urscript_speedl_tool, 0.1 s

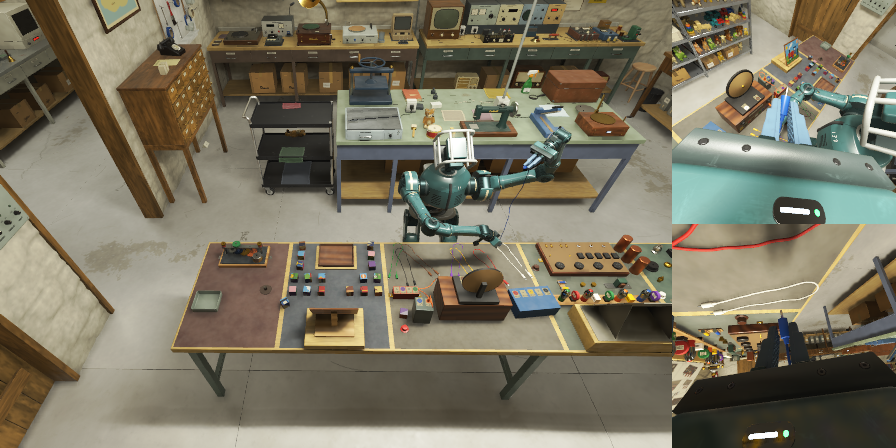R 923 1563 1393, 66 71 23, -35 2 94, 15. L 893 1008 1387, -76 48 -44, -50 -1 86, 11. Base. Camera 2500, -1 71 71, 100 2 0

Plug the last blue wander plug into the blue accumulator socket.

speedl(in_tool([0.000, 0.000, 0.000, 0.00, 0.00, 0.00]), a=5) # right
rq_move(255) # right
speedl(in_tool([0.000, 0.000, 0.000, 0.00, 0.00, 0.00]), a=5) # left
rq_move(254) # left
set_base([0.000, 0.000, 0.00])
